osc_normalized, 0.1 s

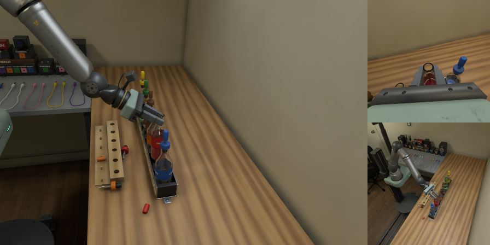R 669 -147 217, 86 -20 -47, -23 -97 0, 25. Base. Camera 516 -839 655, 27 80 -53, 96 -27 9

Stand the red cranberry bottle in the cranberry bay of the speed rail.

[-0.002, 0.000, -0.047, -0.002, -0.005, 0.000, 1.00, 0.000, 0.000, 0.000]
